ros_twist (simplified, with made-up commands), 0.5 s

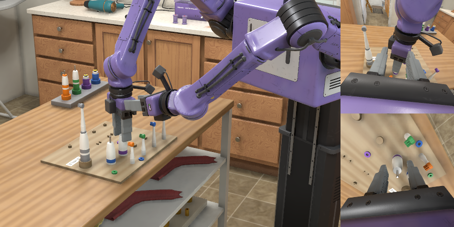R 488 -240 76, 0 0 -100, 11 99 0, 43. L 496 -156 202, 15 -96 -25, -99 -15 -1, 42. Base. Camera 1300 1019 742, -57 -73 -37, -79 62 0

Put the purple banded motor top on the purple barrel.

right_twist: {linear: {x: 0.001, y: 0.000, z: -0.044}, angular: {x: 0.00, y: 0.00, z: 0.00}}
right_gripper: {position: 0.043}
left_twist: {linear: {x: 0.000, y: 0.000, z: 0.000}, angular: {x: 0.00, y: 0.00, z: 0.00}}
left_gripper: {position: 0.042}
cmd_vel: {linear: {x: 0.000, y: 0.000}, angular: {z: 0.000}}
